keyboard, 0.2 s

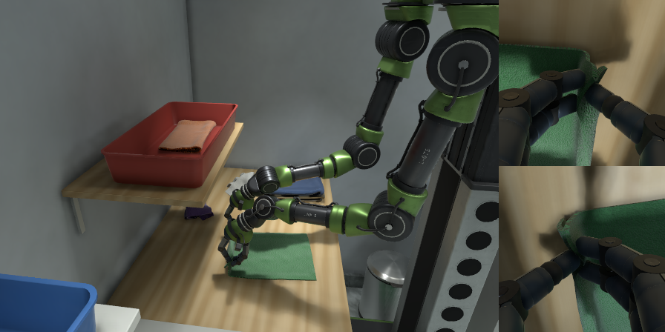R -49 749 1055, -20 98 3, 97 20 -13, 0, tips 0 -10 144, 12 3 145, -12 3 145. L -57 749 864, -20 98 2, -98 -20 7, 0, tips 0 11 144, 12 -6 146, -12 -7 146. Base. Camera 806, 0 43 90, 100 0 0

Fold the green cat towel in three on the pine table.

R> d15 f1 s1 i1 j4 L> d15 f2 s1 i1 j4 x1
